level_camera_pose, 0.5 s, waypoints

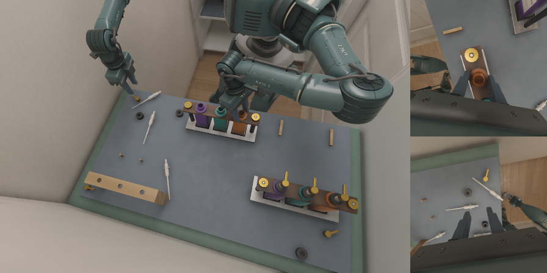R -335 603 480, 0 100 0, 19 0 98, 36. L 69 631 355, 20 97 -18, -68 1 -73, 40. Base. Camera 783, -8 91 40, 100 9 0
R416651370500600500519500598036 L517658339520597482432501427040 B500500500

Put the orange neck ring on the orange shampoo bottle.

L517658339520597483432500426055
